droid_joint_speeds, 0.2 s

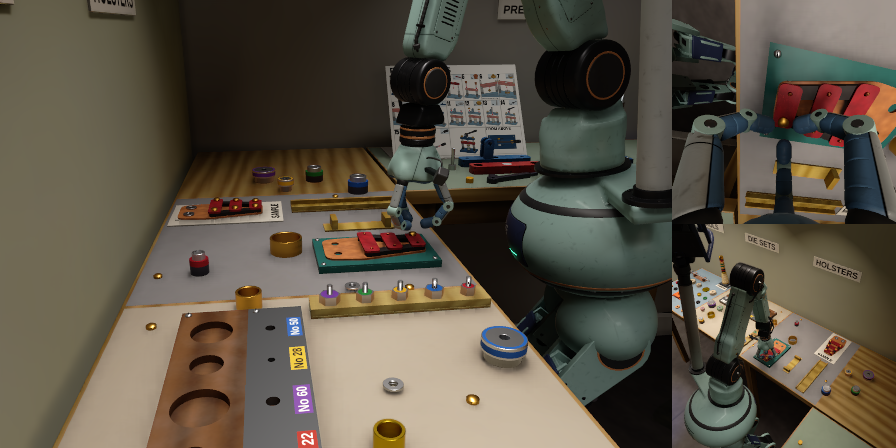R joints -26 18 140 -15 15 44, 260 137 45, 0 -1 -100, 100 -7 0, 24, tips 0 -20 133, 17 10 132, -18 10 132. Torso joints 272. Base. Camera 271 1074 379, 13 -93 -33, -99 -13 0

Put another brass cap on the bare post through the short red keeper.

[-0.26, -0.07, -0.15, 0.08, 0.25, 0.25, 0.83, 0.000, 0.000, 0.000, 0.000, 0.000, 0.000, 0.000, 0.000, 0.000, 0.000, 0.000, 0.000, 0.00]
